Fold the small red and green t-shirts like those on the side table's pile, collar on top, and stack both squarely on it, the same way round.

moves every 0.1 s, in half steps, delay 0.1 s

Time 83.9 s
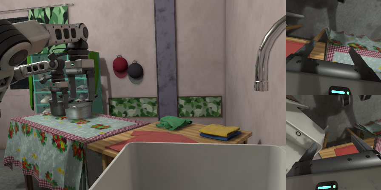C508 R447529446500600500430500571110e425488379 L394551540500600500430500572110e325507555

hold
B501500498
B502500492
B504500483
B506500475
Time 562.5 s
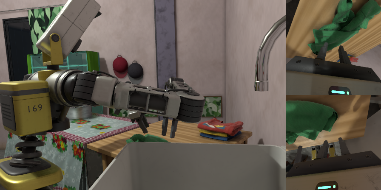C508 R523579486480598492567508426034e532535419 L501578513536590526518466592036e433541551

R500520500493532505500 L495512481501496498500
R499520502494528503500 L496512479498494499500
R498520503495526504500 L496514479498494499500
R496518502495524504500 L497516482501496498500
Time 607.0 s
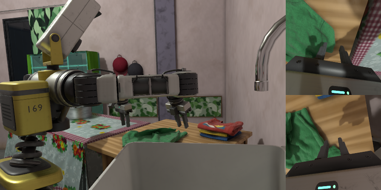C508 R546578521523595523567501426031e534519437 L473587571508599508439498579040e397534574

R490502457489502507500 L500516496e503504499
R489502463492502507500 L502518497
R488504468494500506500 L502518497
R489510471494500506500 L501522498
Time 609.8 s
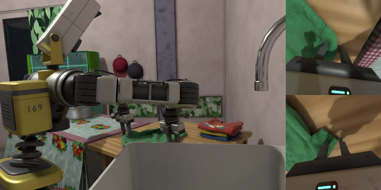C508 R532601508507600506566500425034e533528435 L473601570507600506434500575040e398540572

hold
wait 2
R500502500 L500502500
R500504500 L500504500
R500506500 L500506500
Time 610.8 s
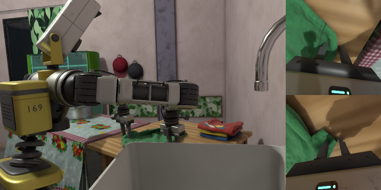C508 R532603508507600506566500425034e533529435 L473602570507600506434500575040e398541572

R500506500 L500504500
R500506500 L500504500
L500504500
L500504500
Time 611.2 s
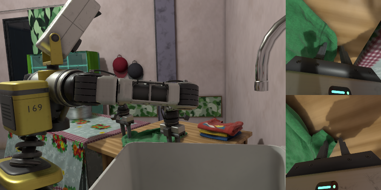C508 R532603508507600506566500425034e533529435 L473602570507600506434500575040e398541572

hold
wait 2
R498508499 L501502498
R497506501 L503504499
R497506501498500499497 L504504498499500502493
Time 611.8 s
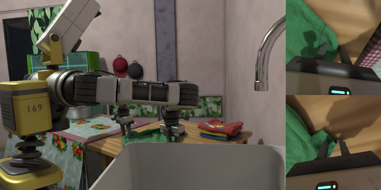C508 R532603508507600506566500425034e533529435 L473603569507600506434500575040e398541572

R496508502
R497506501498500499496 L501504498500500500496
R496506502 L502504497
R497508501499500502496 L502504497500500500495
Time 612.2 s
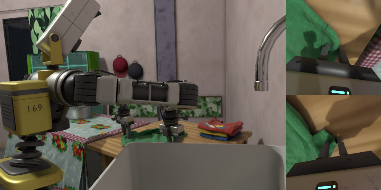C508 R532603509507600506566500425027e533529436 L474603569507600506434500575029e399542572

R496508502 L502506497
R497508501498500499496 L502506497500500500495
R496508502498500499500 L502506497
R496508502497500501496 L502508497499500502495
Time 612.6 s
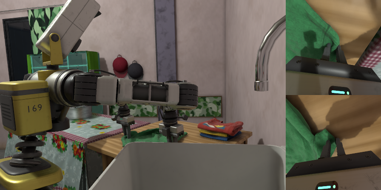C508 R531603509507600507567500425018e533529436 L474603568507600506434500575019e399542572

R495508504 L505508496
R496508502500500500493 L502506497499500502493
R497508501500500500493 L501508498500500500493
R498508499498500499495
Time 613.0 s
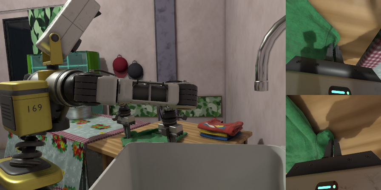C508 R530603510507600507567500425005e533529437 L475603568507600506434500575005e400542571

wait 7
L500506500
hold
L500508500
hold
hold
hold
R501510498
hold
hold
R499508497499502502500
hold
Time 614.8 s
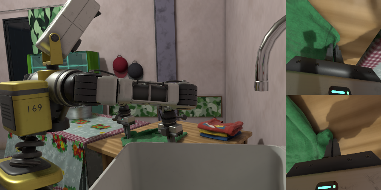C508 R530603510507600506567500426003e533529437 L475603568507600506434500575005e400542571

hold
hold
hold
R501510498
hold
hold
hold
R499508497
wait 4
R501510498
hold
hold
hold
R499508497
hold
hold
hold
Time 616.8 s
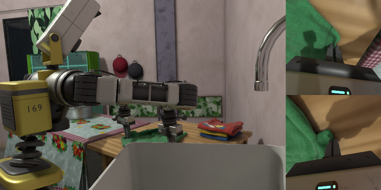C508 R530603510507600507566500425003e533529437 L475603568507600506434500575005e400542571

R501510498
hold
hold
hold
hold
R501508498
hold
hold
hold
hold
R498510499
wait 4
L501500498501500503500
L501490498
L505480496503500502495
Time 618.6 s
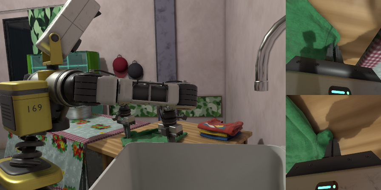C508 R530603510507600506566500425003e533529437 L475603567506600507434499575005e400542571

L508470493503500502500
L514466487504500505500
L517464482504500505500
L523464476504500505500
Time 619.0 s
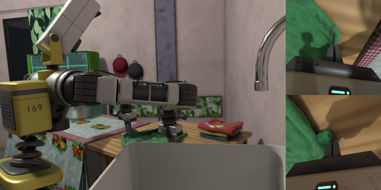C508 R530603510507600506566500425003e533529437 L477596565504599509434495575004e403539571

L529466470504500505500
L533470466505500503500
L537474464505500503500
L538480462504500505500
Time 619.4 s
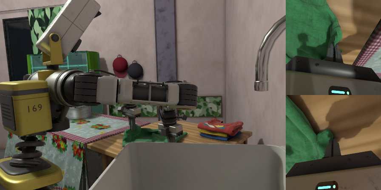C508 R530603510507600506566500425003e533529437 L484588558501599513434491574004e414536568

L538488462504500505500
L534500464505500503500
L531506470507500504500
L527512474504500505500
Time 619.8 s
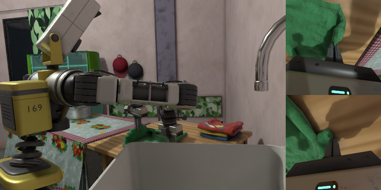C508 R530603510507600506566500425003e533529437 L491587550498599517434486574004e422535563

L521518480505500503500e528496479
L513522485503500502500e521500484
L510522490503500502500
L505524496502500504500
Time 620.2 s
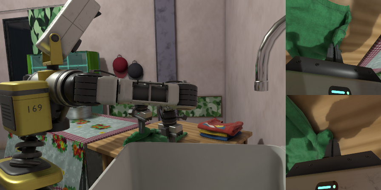C508 R530603510507600506566500425003e533530437 L495590546496598520434482573004e429535558

L504520498
L503512499502500501500
hold
hold
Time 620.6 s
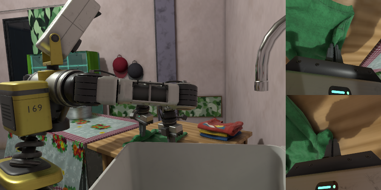C508 R530603510507600506566500425003e533530437 L496594546494598521435480573004e430536556

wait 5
L498508503
L494516506
L495516504
L498512503500500500510
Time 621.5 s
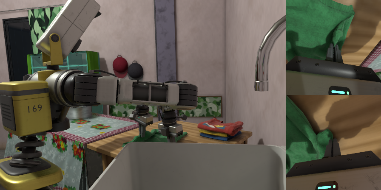C508 R530603510507600506566500425003e533530437 L495595546494598521435480573004e430537556

L501508503498500499506
L502504501497500498510
L504502498495500497500
L507504495495500497500
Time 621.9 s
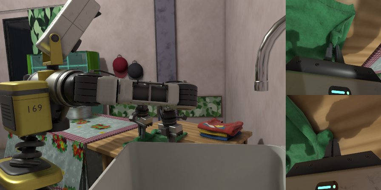C508 R530603510507600506566500425003e533530437 L495597547495598520435482573019e429538557

L510502494492500493500
L512502491490500490500
L516502488490500490500
L520502486489500491500
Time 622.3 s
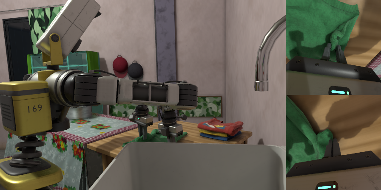C508 R530603510507600506566500425003e533530437 L497597545500599515434489574019e428539557

L522500485487500490500
L520500486488500489500
L516502488488500489500
L511498493488500489500
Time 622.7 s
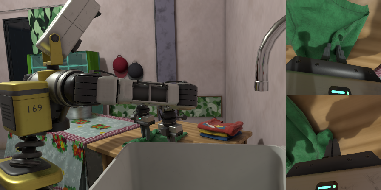C508 R530603510507600506566500425003e533530437 L501597542508600506433501575019e427541557

L505482496492500493500
L498464499497500498503
L497450501498500499500
L496446502498500499500
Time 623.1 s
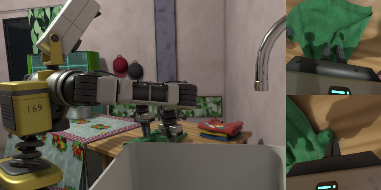C508 R530603510507600506566500425003e533530437 L502594541513599500434509574022e425541559

L492454507e489476515
L487468511500500500503e487480515
L478478518e478490518
L473480523e472492521
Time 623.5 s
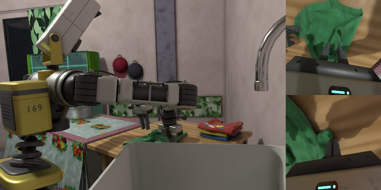C508 R530603510507600506566500425003e533529437 L500584542514599499434510574025e423536562

L466482531e465492524
L460484537500500500503e457494526
L453490542e452494528
L454496540
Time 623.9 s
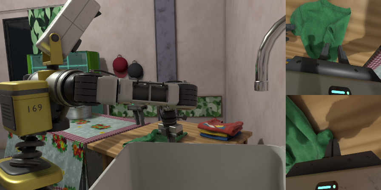C508 R530603510507600506566500425003e533529437 L493579549514599500434510574028e416535567

L471498527
hold
hold
hold
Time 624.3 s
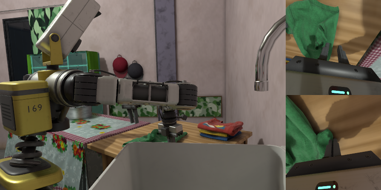C508 R530603510507600506566500425003e533529437 L486579554514599500434510574028e409534570

hold
hold
L502502501
hold
L502502501
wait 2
L483500509500514500500
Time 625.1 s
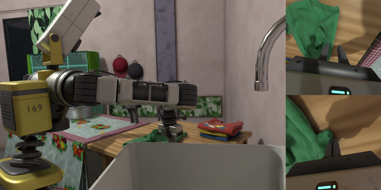C508 R530603510507600506566500425003e533529437 L487579554514599500434510574028e409534570

L465498517501526498503
L457498522502530497500
R501508498 L460498521504530498500
R498500499498500499500 L462498517504530498500
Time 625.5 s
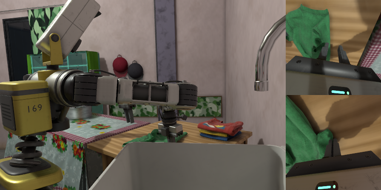C508 R530603510507600506566500425003e533529437 L479578558515599498448510585031e402534573

R497490501 L465498517503530499500
R495478504497500498500 L466498515503530499500
R493468508 L470498513504530498503
R489462512497498498500 L474498508504530498500
